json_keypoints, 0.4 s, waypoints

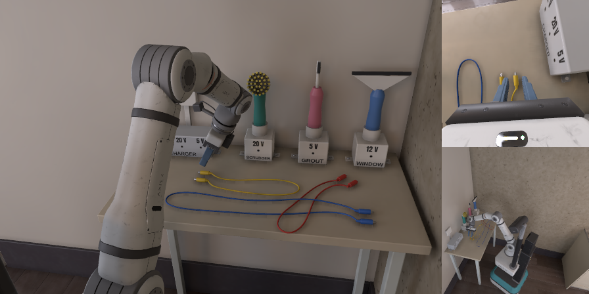R 563 195 58, -16 43 -89, 94 33 -1, 28. Base. Camera -194 -415 648, 70 51 -49, 56 -83 -6
{"arm": {"points": [582.5, 143.3, 165.1, 540.5, 186.5, 58.6, 585.9, 202.6, 58.1]}, "base": [0.0, 0.0, 0.000]}

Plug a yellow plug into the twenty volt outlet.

{"arm": {"points": [582.3, 140.7, 118.9, 539.9, 183.6, 12.4, 585.2, 200.0, 11.9]}, "base": [0.1, 0.0, 0.000]}
